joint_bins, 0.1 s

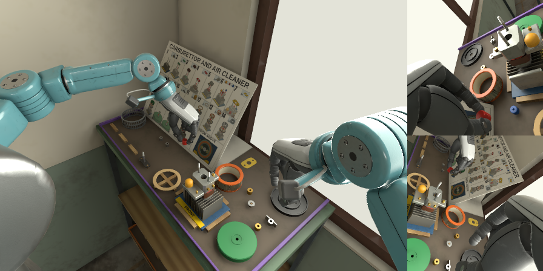R joints 126 63 -74 109 106 -84 11, 479 -243 265, 0 0 -100, 76 66 0, 15, tips 15 26 124, 15 68 125, 6 43 74. L joints 114 24 -91 68 117 -65 -34, 613 55 141, 1 0 -100, -24 97 0, 1, tips 15 -35 124, 16 -59 125, 7 -44 64. Torso joints 196. Base. Camera 161 -267 620, 66 38 -64, 53 -85 4

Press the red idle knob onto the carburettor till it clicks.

129 128 128 128 128 127 128 40 128 128 128 128 128 128 128 128 128 138 127 127 140 126 130 148 0 128 128 128 128 128 128 128 128 128 127 128 128 128
